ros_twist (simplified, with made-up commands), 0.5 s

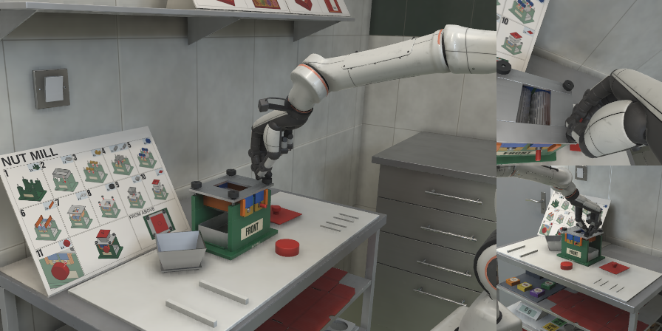R 633 45 174, 6 -1 -100, 96 -28 6, 0, tips 38 74 168, 33 85 178, 8 82 176, -14 60 82, -31 58 74. Base. Camera -190 907 530, 69 -67 -27, -69 -72 2

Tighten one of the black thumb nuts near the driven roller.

twist: {linear: {x: -0.002, y: 0.001, z: 0.001}, angular: {x: 0.00, y: 0.00, z: 0.00}}
gripper: {position: 0.043}
thumb: {thumb_x: -0.022, thumb_y: -0.054, thumb_z: 0.009}
index: {index_x: 0.002, index_y: 0.018, index_z: 0.003}
middle: {middle_x: 0.002, middle_y: 0.019, middle_z: 0.005}
ring: {ring_x: -0.001, ring_y: 0.001, ring_z: 0.015}
little: {little_x: -0.002, little_y: -0.003, little_z: 0.011}
cmd_vel: {linear: {x: -0.001, y: 0.000}, angular: {z: 0.000}}
